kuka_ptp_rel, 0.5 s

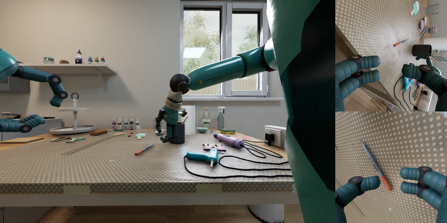R joints 66 107 -46 128 -114 58 67, 508 -389 81, 51 -10 -85, -84 15 -52, 26, tips 0 -23 129, 12 20 130, -12 20 131. L joints 85 42 -34 121 -120 73 6, 511 -60 186, 39 -70 -60, 6 -63 77, 28, tips 0 23 129, 12 -22 131, -12 -22 131. Torso joints 350. Camera 154 -64 193, 70 -71 -1, -71 -70 0

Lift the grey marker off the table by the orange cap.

R: PTP_REL {A1 5.51, A2 -11.06, A3 -4.95, A4 2.10, A5 -15.45, A6 7.71, A7 -17.25}
R: GRIP(24.5)
R: SET_index({index_x 0.0, index_y 1.3, index_z 0.3})
R: SET_middle({middle_x 0.0, middle_y 0.1, middle_z -0.5})
L: GRIP(28.0)
